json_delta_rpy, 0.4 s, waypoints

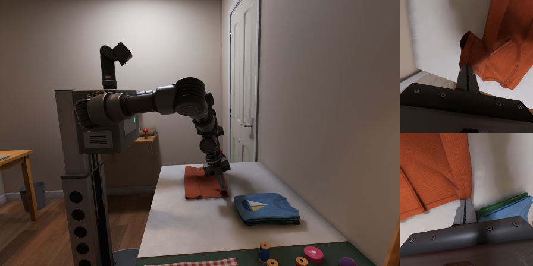R 565 -171 53, 30 2 -96, 95 4 30, 2. L 581 152 146, 25 1 -97, -97 -3 -25, 2. Base. Camera 435 -1090 468, 3 98 -18, 100 -4 -2

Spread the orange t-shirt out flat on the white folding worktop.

{"right": {"position": {"x": -3.6, "y": 0.1, "z": -0.5}, "rotation": {"roll": 0.0, "pitch": -3.2, "yaw": 0.0}, "grip": 0.00}, "left": {"position": {"x": -18.1, "y": 1.5, "z": 5.0}, "rotation": {"roll": 0.1, "pitch": -2.7, "yaw": 0.0}, "grip": 0.05}}
